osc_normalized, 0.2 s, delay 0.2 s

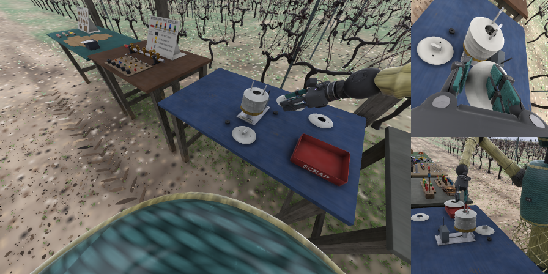R 749 -108 189, 37 62 -69, 93 -29 23, 43. Base. Camera 121 30 557, 60 26 -76, 40 -92 0

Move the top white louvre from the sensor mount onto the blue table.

[0.002, 0.001, -0.284, 0.001, 0.002, 0.034, 0.33, 0.000, 0.000, 0.000]
